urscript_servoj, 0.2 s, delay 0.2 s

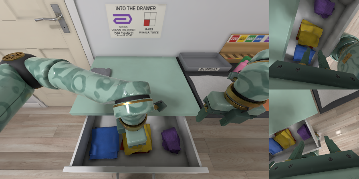R joints 143 67 -123 141 -110 96 -130, 380 -264 858, 0 0 -100, -18 -98 0, 69. L joints 104 12 -91 126 -129 110 0, 346 3 817, 0 -1 -100, -98 -19 0, 27. Torso joints 165. Base. Head 0 49. Camera 228 0 1192, 66 0 -75, 0 -100 0
servoj([2.5018, 1.1700, -2.1497, 2.4652, -1.9253, 1.6790, -2.2603]) # right
rq_move(95) # right
servoj([1.8200, 0.2107, -1.5807, 2.2066, -2.2495, 1.9230, -0.0012]) # left
rq_move(194) # left
set_torso([0.165])
set_base([0.000, 0.000, 0.0000])
set_head([-0.0014, 0.8503])

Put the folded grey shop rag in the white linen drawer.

servoj([1.8541, 0.3117, -1.5473, 2.1720, -2.2306, 1.9634, 0.0570]) # left
set_base([0.000, 0.000, 0.0001])
